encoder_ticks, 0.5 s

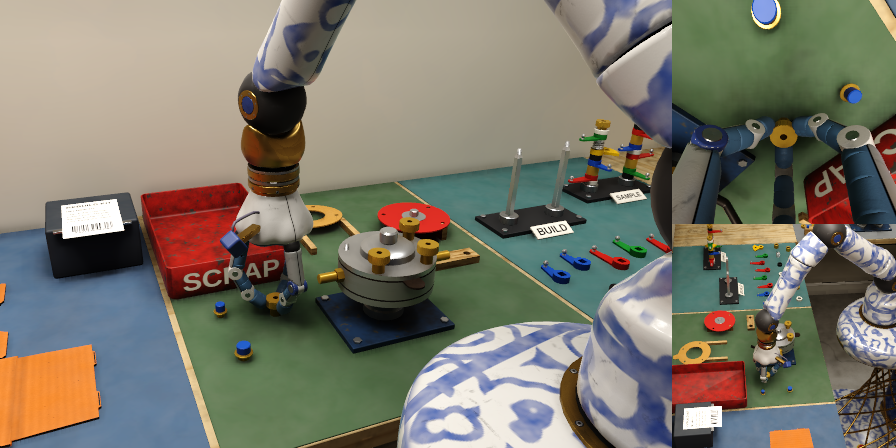R joints -4 43 5 105 -7 32 12, 511 69 24, 0 0 -100, 100 4 0, 18, tips 0 -18 146, 15 8 145, -14 8 145. Torso joints 573. Base. Camera -65 379 429, 75 -52 -42, -56 -83 3
1997,2540,2110,3247,1966,2410,2190,18,0,-18,146,15,8,145,-14,8,145,573,0,0,2048

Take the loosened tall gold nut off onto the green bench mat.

1997,2540,2110,3247,1966,2410,2189,26,0,-22,146,18,10,146,-18,10,146,573,0,0,2048
